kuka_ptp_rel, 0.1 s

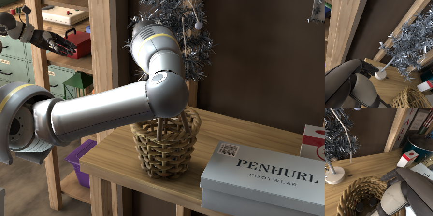R joints -27 113 46 117 86 -74 104, 516 -303 315, 17 40 -90, 65 -73 -21, 61, tips 13 -11 103, 13 89 104, 5 37 63, -9 33 56, -18 32 50. L joints 61 42 -32 121 71 -70 101, 524 49 342, -2 -93 -38, -95 -10 29, 81, tips 13 10 103, 18 -89 104, 3 -89 105, -11 -90 102, -24 -88 86. Torso joints 298. Camera -630 -897 915, 78 40 -47, 46 -89 1

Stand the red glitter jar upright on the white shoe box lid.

R: PTP_REL {A1 -0.82, A2 3.22, A3 -2.73, A4 -0.94, A5 0.72, A6 1.33, A7 0.85}
R: GRIP(60.8)
L: PTP_REL {A1 0.05, A2 0.03, A3 0.05, A4 0.06, A5 0.04, A6 -0.04, A7 0.04}
